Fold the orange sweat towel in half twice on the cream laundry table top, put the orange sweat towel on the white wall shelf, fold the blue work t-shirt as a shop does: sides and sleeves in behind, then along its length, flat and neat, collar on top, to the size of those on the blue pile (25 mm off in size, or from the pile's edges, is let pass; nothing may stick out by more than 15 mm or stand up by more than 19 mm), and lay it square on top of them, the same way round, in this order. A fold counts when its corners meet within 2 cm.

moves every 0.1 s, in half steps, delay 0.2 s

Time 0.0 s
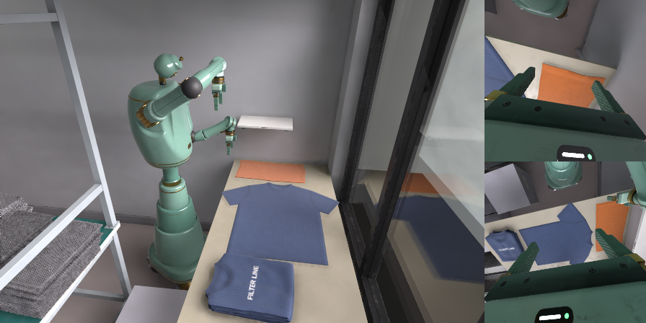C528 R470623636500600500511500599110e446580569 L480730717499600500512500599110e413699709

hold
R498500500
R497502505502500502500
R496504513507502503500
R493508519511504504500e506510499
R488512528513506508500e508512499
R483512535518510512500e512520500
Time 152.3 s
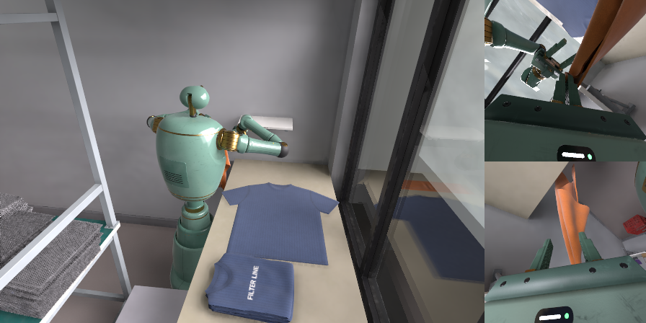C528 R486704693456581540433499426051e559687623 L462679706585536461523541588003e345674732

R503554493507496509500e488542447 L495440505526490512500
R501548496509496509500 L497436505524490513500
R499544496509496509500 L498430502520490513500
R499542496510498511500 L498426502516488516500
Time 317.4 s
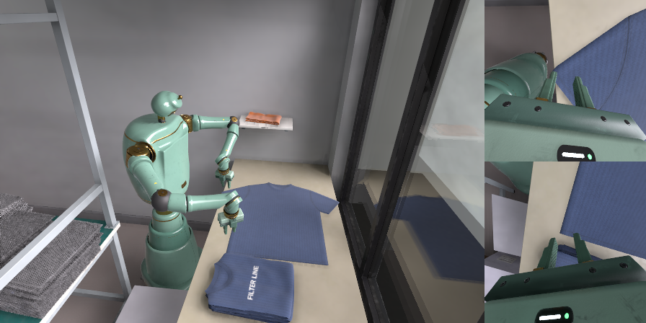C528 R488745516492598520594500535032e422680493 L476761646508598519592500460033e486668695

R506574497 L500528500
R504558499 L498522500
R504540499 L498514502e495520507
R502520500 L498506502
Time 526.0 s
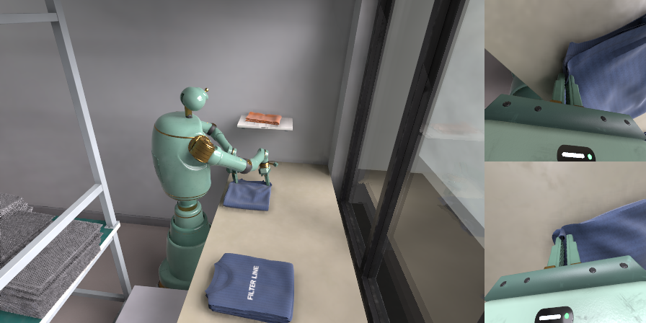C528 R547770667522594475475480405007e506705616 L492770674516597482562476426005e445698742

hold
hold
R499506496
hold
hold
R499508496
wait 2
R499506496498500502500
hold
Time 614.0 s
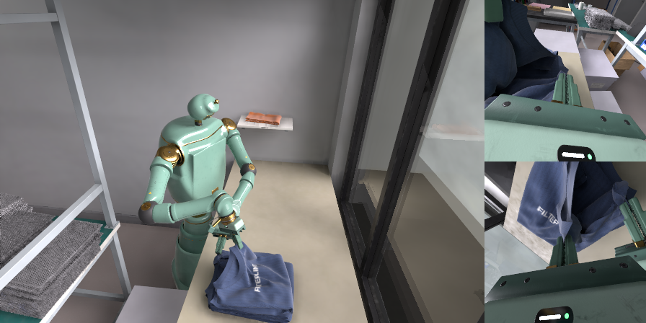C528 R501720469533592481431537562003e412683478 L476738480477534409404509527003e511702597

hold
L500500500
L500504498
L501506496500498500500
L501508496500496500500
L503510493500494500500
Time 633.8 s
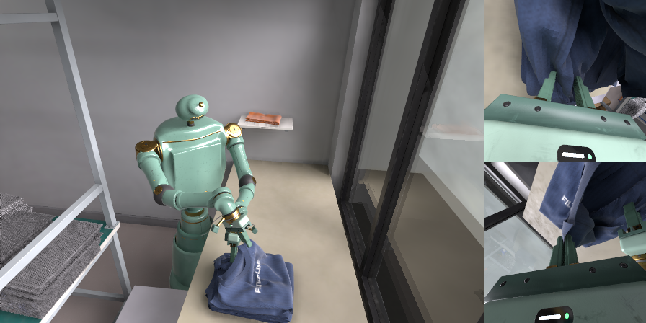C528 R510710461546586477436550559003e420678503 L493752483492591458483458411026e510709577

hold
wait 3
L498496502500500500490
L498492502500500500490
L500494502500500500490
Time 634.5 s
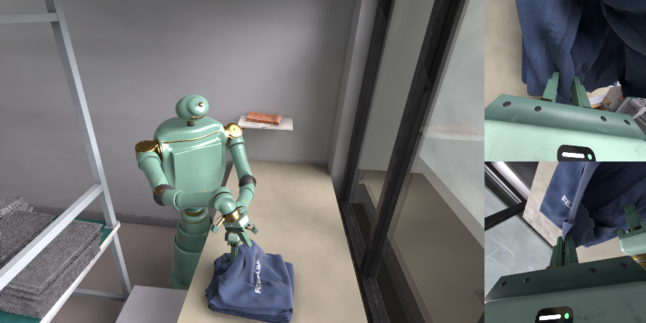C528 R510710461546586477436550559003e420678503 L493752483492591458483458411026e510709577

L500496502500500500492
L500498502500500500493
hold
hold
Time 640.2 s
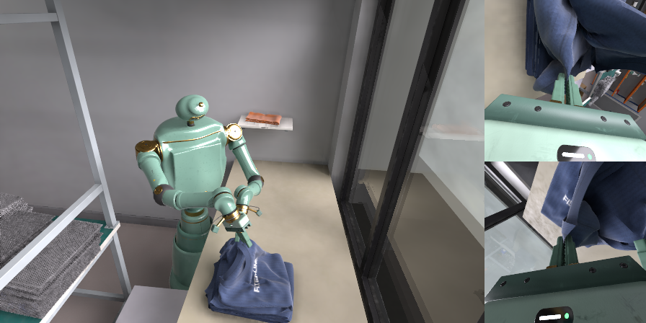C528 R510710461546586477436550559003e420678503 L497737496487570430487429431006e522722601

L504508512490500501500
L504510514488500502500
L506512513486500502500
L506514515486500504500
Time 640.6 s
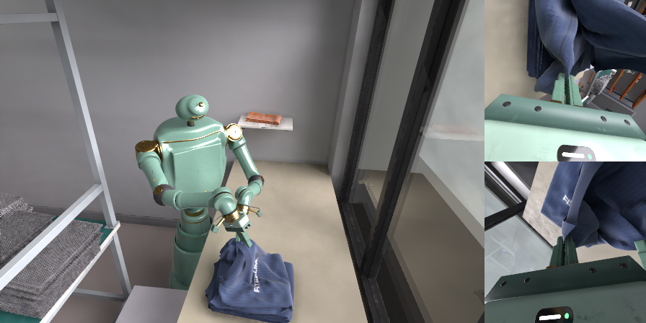C528 R510710461546586477436550559003e420678503 L498739498486565425488424436006e523725606

L506512515486500504500
L506512515486500502500
L504510514488500502500
L503506510490500501500e493512523
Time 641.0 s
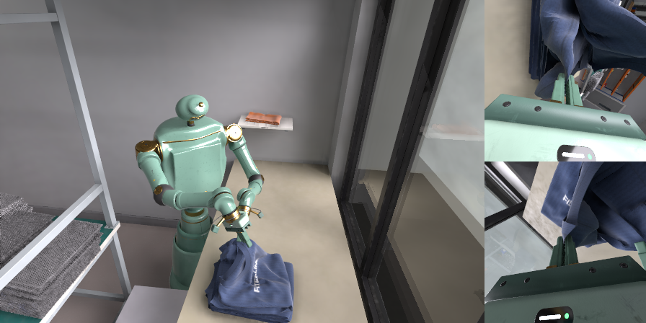C528 R510710461546586477436550559003e420678503 L499742501485557419490418444006e523728614

L503504506
hold
L498500502498500500500
hold
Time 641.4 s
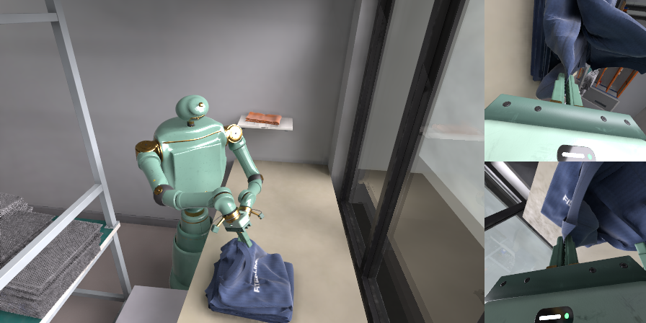C528 R510710461546586477436550559003e420678503 L500743503484553417490415448006e523729618

hold
hold
L500500500500500500504
hold
hold
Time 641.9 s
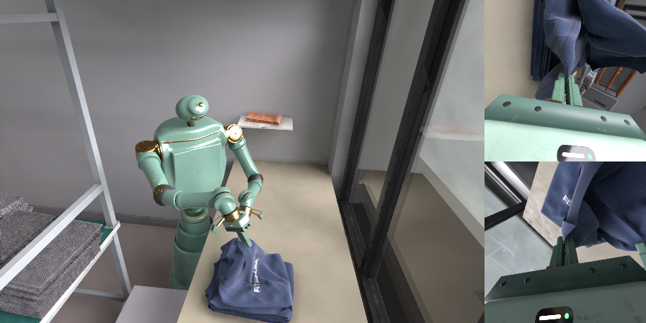C528 R510710461546586477436550559003e420678503 L500744503484553416490415448007e522729618

hold
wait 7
L498498502500500500495
hold
hold
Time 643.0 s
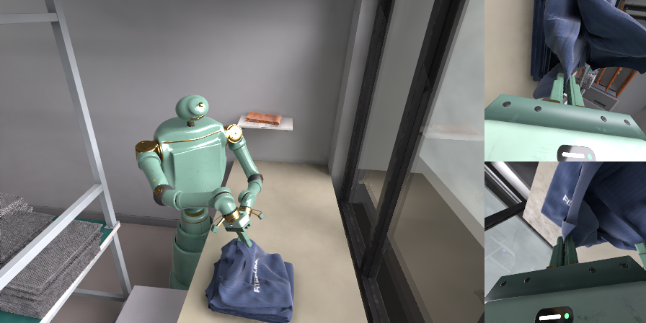C528 R510710461546586477436550559003e420678503 L500744503484553416490415448007e522729618

L500500500
hold
L500498500500500500490
hold
hold
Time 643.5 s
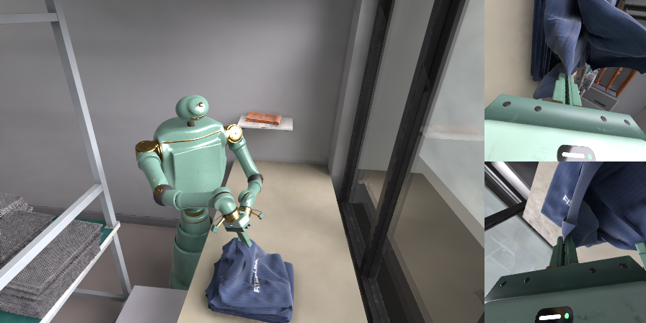C528 R510710461546586477436550559003e420678503 L500744503484553417490415448004e522729618

hold
L501500504
L503500506500502500500
L505502507498502500500
L510504511496504501500
L512504512496504501500
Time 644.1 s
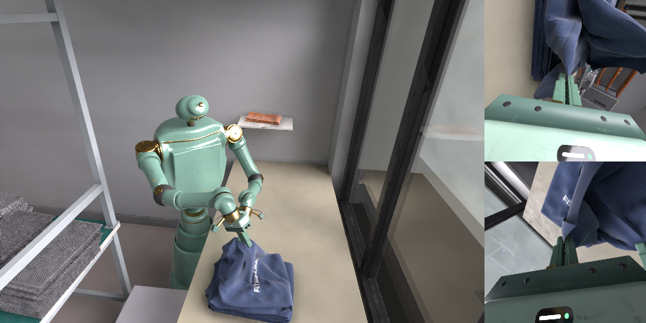C528 R510710461546586477436550559003e420678503 L500744503484553417490415448004e523729619

L512502514496504501500
L512504514496504501500
L512504514496504501500
L512504514496504501500
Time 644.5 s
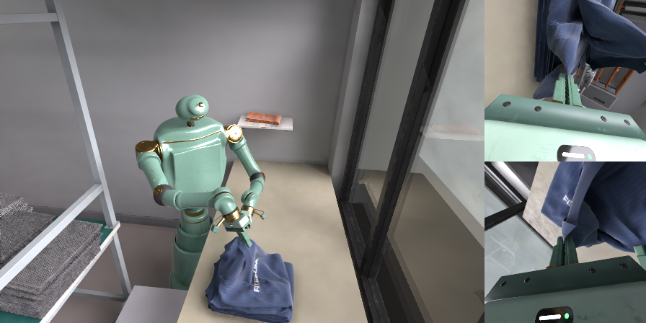C528 R510710461546586477436550559003e420678503 L503745506481550415489413451004e527728623

L512504514496504501500
L512504512498504500500
L510504511498504500500
L505502509498504500500
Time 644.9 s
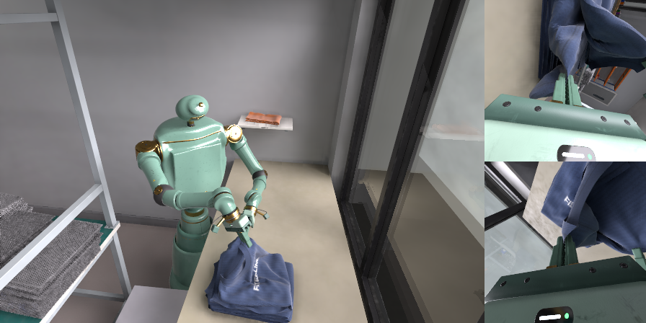C528 R510710461546586477436550559003e420678503 L506746509478548415488412453004e531726627

L505500507
L503498504498502500500
hold
hold
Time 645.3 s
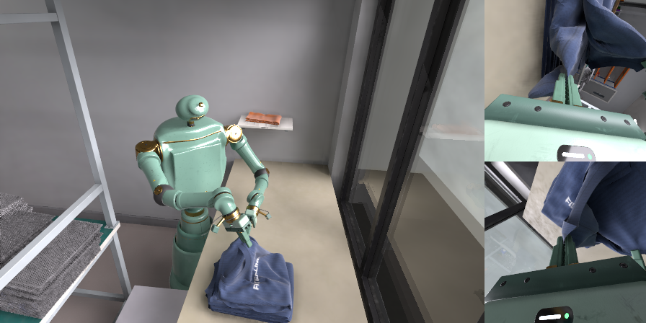C528 R510710461546586477436550559003e420678503 L507747510477547415487412455004e533725628

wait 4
L498500498496500501500
L497502496492500501500
L497504496490500501500
L497504496490500503500
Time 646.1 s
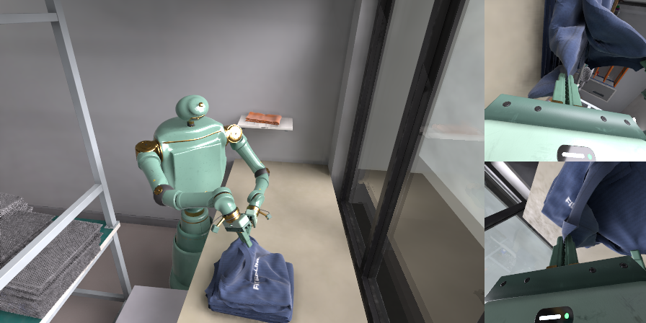C528 R510710461546586477436550559003e420678503 L507747510476545414488411457004e532725629

L497504494492500503500
L497502494492500503500
L497502494490500503500
L497502496490500501500
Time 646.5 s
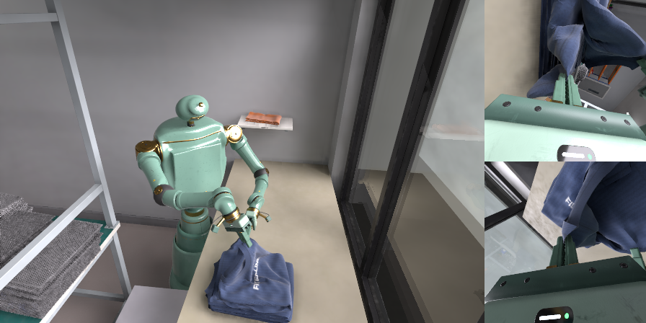C528 R510710461546586477436550559003e420678503 L507748508475539411490408462004e532725629

hold
L500500500
L500500500
hold
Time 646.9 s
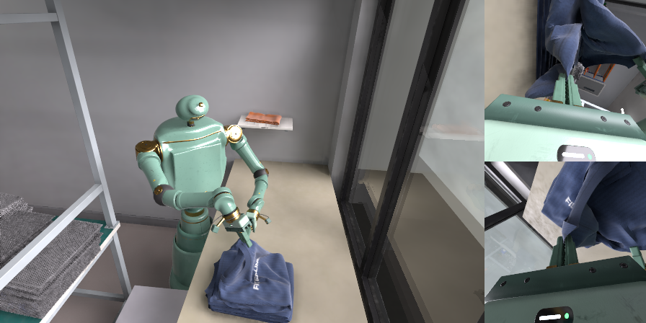C528 R510710461546586477436550559003e420678503 L506748508475534410491406467004e531726629

hold
hold
L498498500
L496498501
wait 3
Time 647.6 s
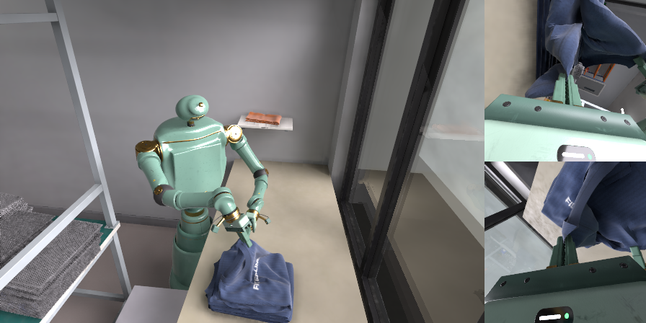C528 R510710461546586477436550559003e420678503 L506748508475535410491406467004e531726629

L500500500498500500515
hold
L500498500500500500500
hold
hold
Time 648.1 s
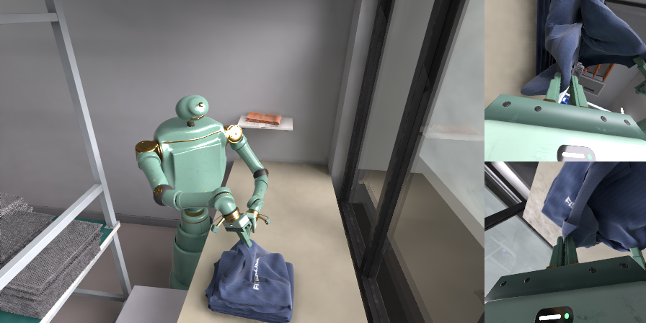C528 R510710461546586477436550559003e420678503 L506749507475534409491406467019e531726629

hold
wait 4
L499500506500500500503
L500500512502500500507
L503500518
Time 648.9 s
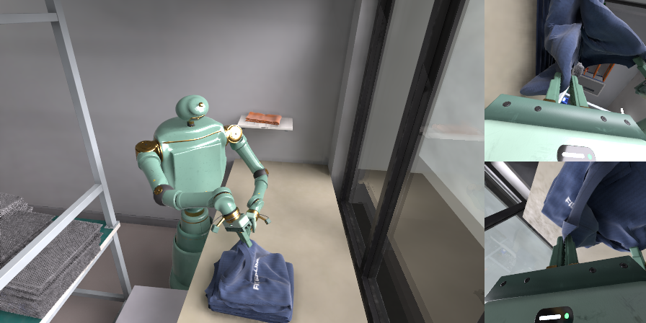C528 R510710461546586477436550559003e420678503 L506748508475534409491406467022e531726629

L503500524502500500506
L504500528502500500500
L505502532504500499506
L505502532506500497500
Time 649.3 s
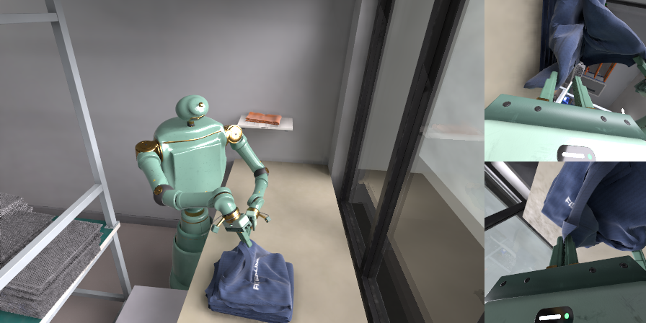C528 R510710461546586477436550559003e420678503 L507749513475536410491407465032e532725634

L503502532508498497506e494502529
L501504532508498499500e490506528
L501506532508496499504e492504527
L500506530508496497500e495500523
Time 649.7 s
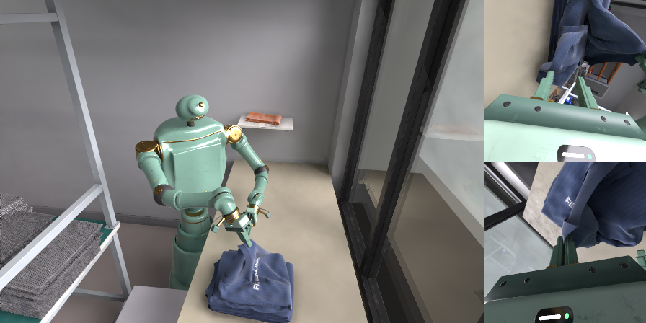C528 R510710461546586477436550559003e420678503 L508749520476541412490409461044e532725640

L498504527508498497500e495500519
L497504519506498499500
L498504512504498499500
L499500506502500500500
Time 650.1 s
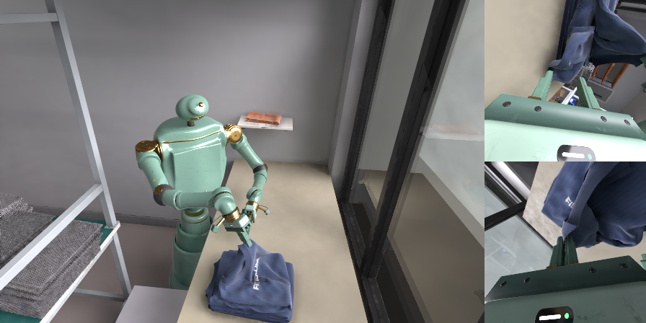C528 R510710461546586477436550559003e420678503 L508751525479546414489411455048e530726644

L498500502502500500503
L500500500500500500500
hold
hold
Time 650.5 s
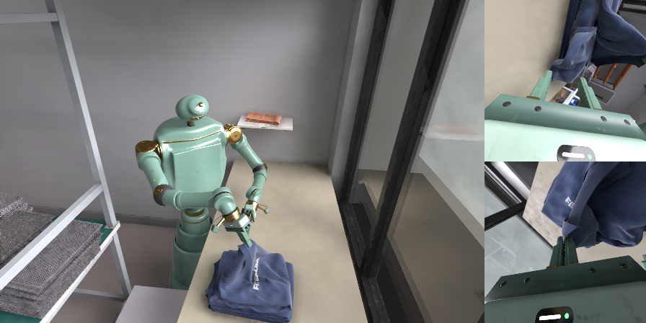C528 R510710461546586477436550559003e420678503 L508751526480547414489412454051e530726645

L498498502
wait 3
L496502499502500500500
L490504499506500499497
L482506499508498499500
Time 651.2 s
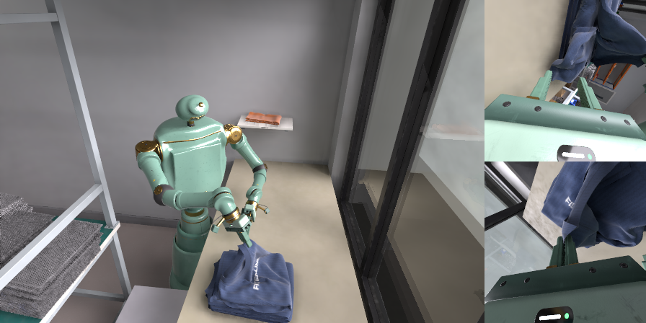C528 R510710461546586477436550559003e420678503 L507751526479547414489412454051e530726645

L477510495510498497500
L477512493514498496497
L475514492516496496495
L475516492516496496500
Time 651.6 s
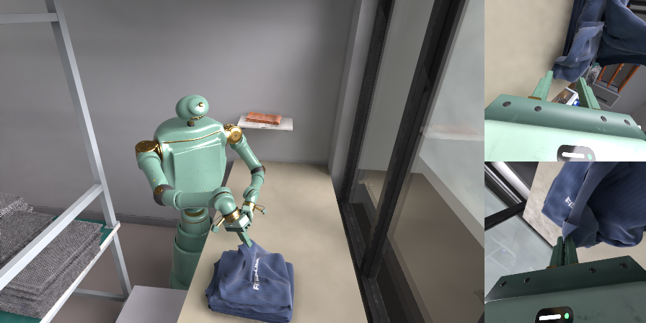C528 R510710461546586477436550559003e420678503 L503753525481554418488416447045e526729641

L476516489516496498500
L480516489516496498500
L482518488516496496495
L484518488516498496500
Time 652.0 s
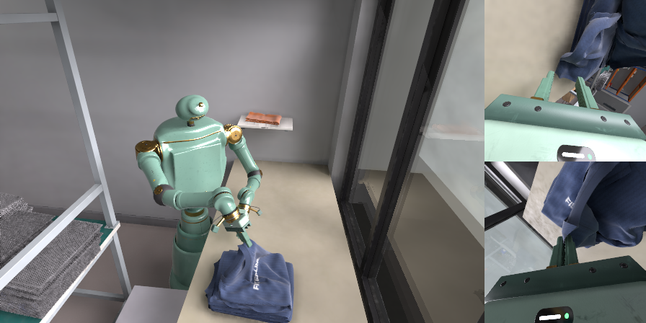C528 R510710461546586477436550559003e420678503 L498757523485564424488423437043e521732634

L484520486516498498500
L486520484514498498500
L488520484514496498496
L492518485514496498500
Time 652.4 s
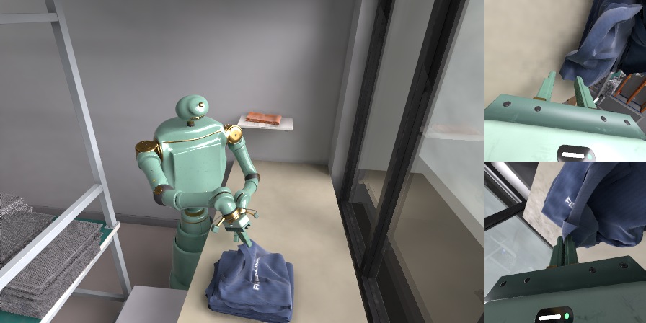C528 R510710461546586477436550559003e420678503 L495761519488572432488431429038e517733627

L492516487512498498500e480504471
L494512489508498497500
L497508492506498497500
hold
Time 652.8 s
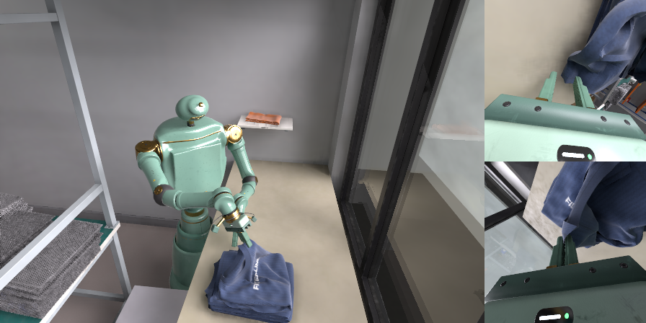C528 R510710461546586477436550559003e420678503 L493765516490578438488437423034e513734620

L498500500
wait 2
L500500500
hold
L500502500
L500504498
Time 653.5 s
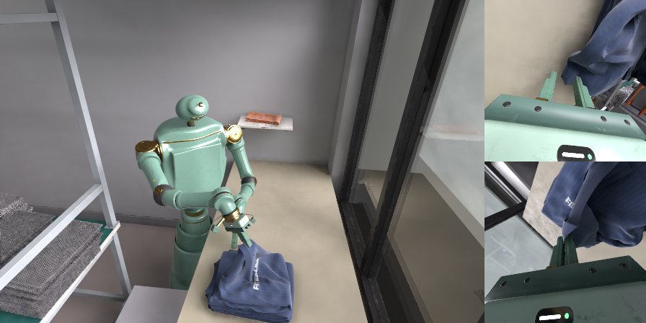C528 R510710461546586477436550559003e420678503 L493766516491579439488438422034e513734619

L498506498
L498508498
L500508498
L499508496
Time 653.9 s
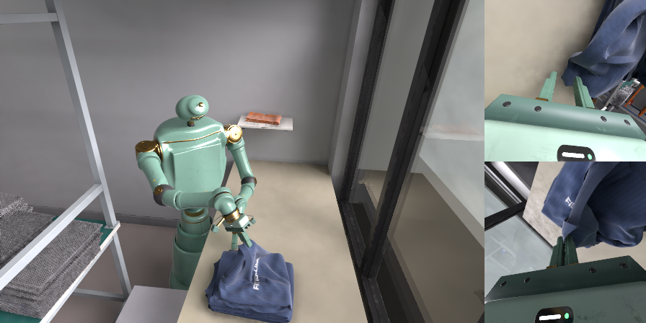C528 R510710461546586477436550559003e420678503 L493767515491579439488438422034e513734619

L499508496
L500500500
hold
hold
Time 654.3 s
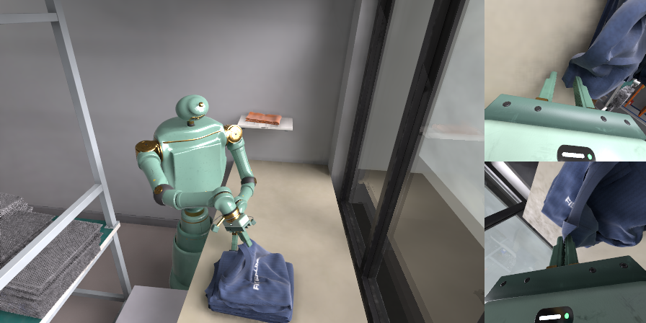C528 R510709461546586477436550559003e420678503 L493768515491579439488438422034e513734618

hold
hold
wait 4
L498500500502500500500
L497500496506500499500
